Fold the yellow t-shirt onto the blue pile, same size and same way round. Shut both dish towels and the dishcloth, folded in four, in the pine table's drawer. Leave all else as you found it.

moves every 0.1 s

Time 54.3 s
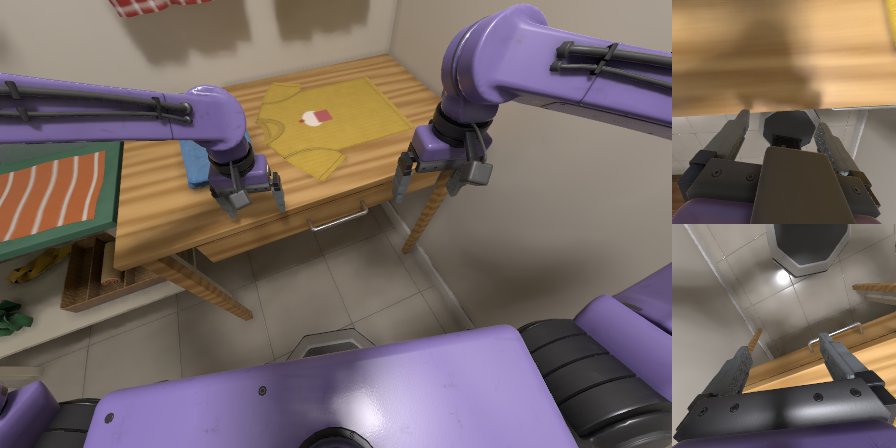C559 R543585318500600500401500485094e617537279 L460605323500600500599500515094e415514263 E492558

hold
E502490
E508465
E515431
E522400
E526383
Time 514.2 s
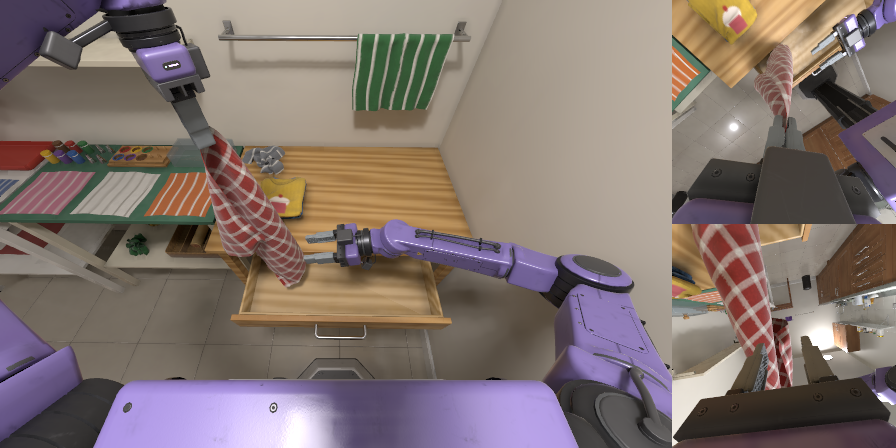C555 R483631322403522500500500400047e610599286 L448560332504600491565491424007e395537279 E500554

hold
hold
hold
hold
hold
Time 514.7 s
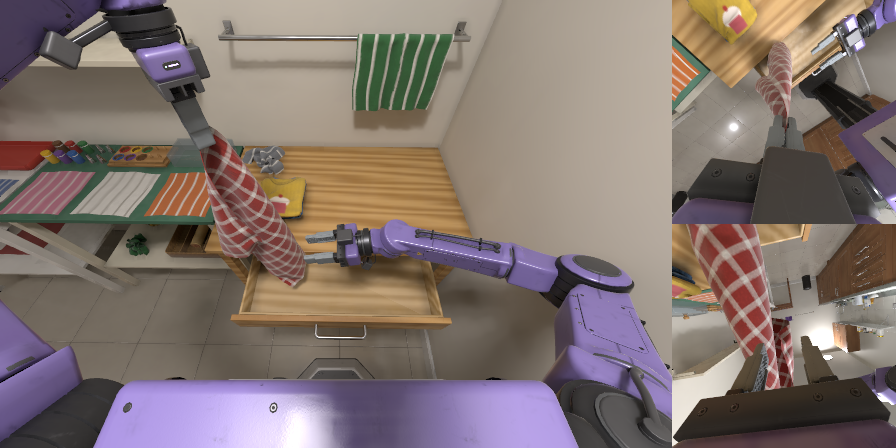C555 R483631322403522500500500400047e610599286 L448560332504600491565491424007e395537279 E500554

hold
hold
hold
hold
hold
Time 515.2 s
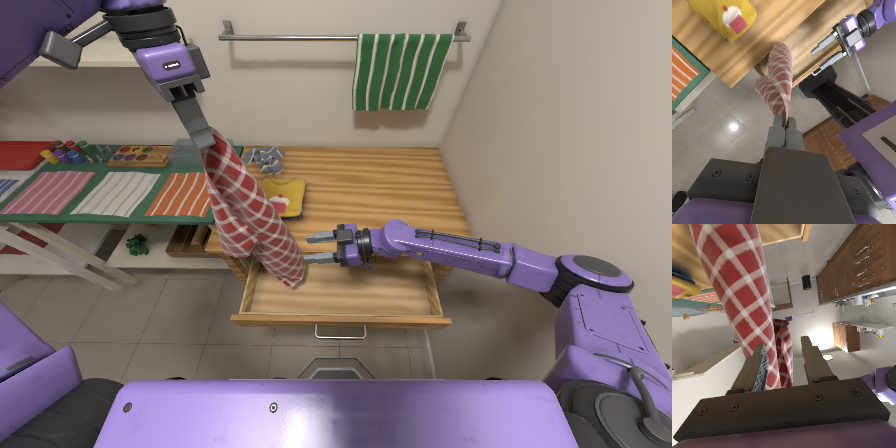C555 R483631322403522500500500400047e610599286 L448560332504600491565491424007e395537279 E500554

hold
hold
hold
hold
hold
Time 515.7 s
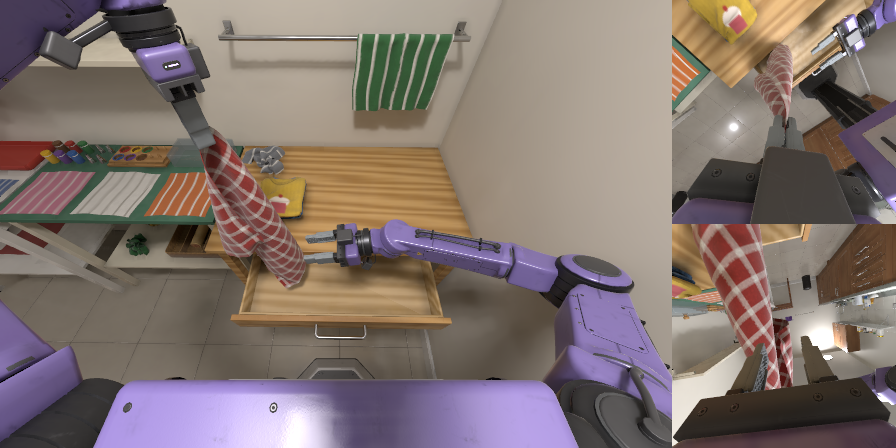C555 R483631322403522500500500400047e610599286 L448560332504600491565491424007e395537279 E500554

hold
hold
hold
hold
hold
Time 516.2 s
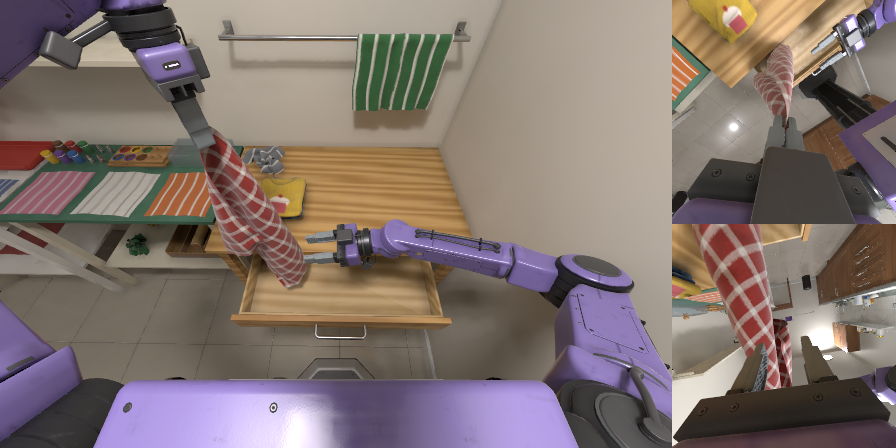C555 R483631322403522500500500400047e610599286 L448560332504600491565491424007e395537279 E500554

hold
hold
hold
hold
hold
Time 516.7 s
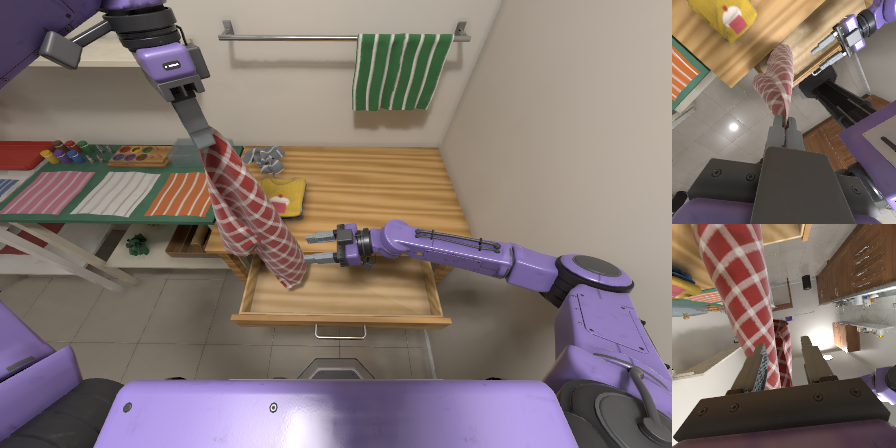C555 R483631322403522500500500400047e610599286 L448560332504600491565491424007e395537279 E500554

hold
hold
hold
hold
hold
